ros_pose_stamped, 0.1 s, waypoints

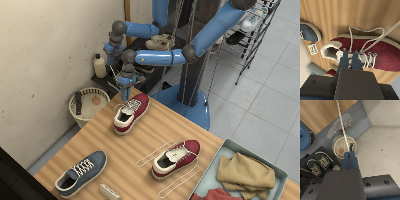R 410 -318 973, 33 -15 -93, 83 -42 36, 3. L 542 -116 935, 48 18 -86, -87 14 -46, 12. Base. Camera 1162 424 2039, -50 -31 -81, -55 84 2
right_pose: {position: {x: 0.4102, y: -0.3178, z: 0.9726}, orientation: {x: 0.837, y: 0.515, z: 0.103, w: 0.151}}
right_gripper: {position: 0.0026}
left_pose: {position: {x: 0.5423, y: -0.1156, z: 0.9345}, orientation: {x: -0.647, y: 0.714, z: -0.101, w: 0.247}}
left_gripper: {position: 0.0123}
base: {forward: 0.0000, left: 0.0000, turn_left: 0.000}

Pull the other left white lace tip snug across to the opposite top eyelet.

right_pose: {position: {x: 0.4105, y: -0.3181, z: 0.9724}, orientation: {x: 0.837, y: 0.516, z: 0.104, w: 0.152}}
right_gripper: {position: 0.0000}
left_pose: {position: {x: 0.5480, y: -0.1092, z: 0.9352}, orientation: {x: -0.649, y: 0.713, z: -0.102, w: 0.245}}
left_gripper: {position: 0.0153}
base: {forward: 0.0000, left: 0.0001, turn_left: 0.000}
